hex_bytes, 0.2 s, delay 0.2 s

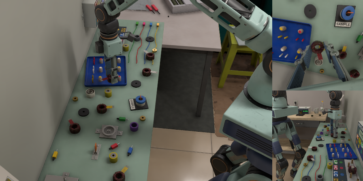R -92 843 1020, 1 100 -1, 46 -1 -89, 39. Camera 933, 0 67 74, 100 -1 0

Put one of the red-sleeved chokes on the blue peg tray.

89171486F80380098CFDF
